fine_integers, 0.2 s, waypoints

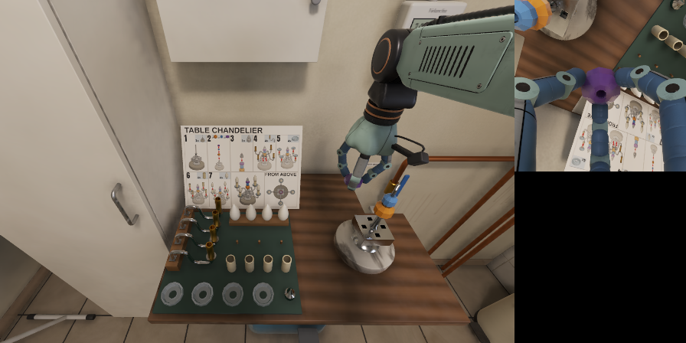R 423 -13 299, 0 1 -100, 0 100 1, 32, tips 0 -24 146, 21 12 147, -21 12 146. Base. Head 0 41. Camera 59 210 636, 75 0 -66, 0 -100 0
42337,-1295,29927,-74,31407,204,3219,0,-2432,14606,2078,1210,14651,-2090,1163,14624,0,0,0,-3,7163

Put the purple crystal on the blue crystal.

42233,-5805,32427,-62,31428,78,1721,0,-785,13931,9,-14,13562,-186,78,13629,-21,20,0,-5,7164
